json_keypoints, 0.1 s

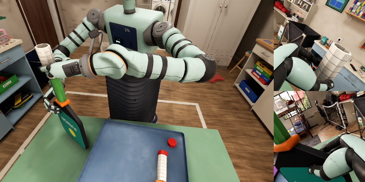R 588 68 186, 5 94 -34, 100 -5 0, 8, tips 13 28 105, 19 48 106, 1 49 105. L 590 108 386, -4 -97 -26, -100 3 2, 18, tips 14 -17 105, 13 -58 106, 5 -37 53. Base. Camera 756 525 599, -66 -43 -62, -57 82 5
{"right": {"points": [582.9, -45.1, 226.9, 574.6, 68.4, 186.2, 602.3, 67.0, 186.2], "thumb": [13.0, 28.2, 104.5], "index": [18.8, 48.2, 105.5], "middle": [1.4, 48.8, 105.4]}, "left": {"points": [594.0, 223.9, 416.9, 570.8, 108.7, 386.1, 608.5, 107.5, 385.4], "thumb": [13.6, -17.3, 104.5], "index": [13.4, -58.0, 105.7], "middle": [5.3, -37.2, 53.1]}, "base": [0.0, 0.0, 0.000]}

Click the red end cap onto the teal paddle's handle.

{"right": {"points": [583.3, -45.0, 224.7, 578.9, 68.2, 183.9, 598.9, 67.2, 183.9], "thumb": [15.5, 61.3, 87.5], "index": [15.9, 27.3, 95.4], "middle": [4.0, 37.8, 100.3]}, "left": {"points": [594.6, 223.7, 411.2, 579.0, 108.2, 380.3, 601.3, 107.5, 379.9], "thumb": [15.7, -37.4, 99.5], "index": [15.7, -38.0, 99.5], "middle": [5.3, -36.7, 53.4]}}
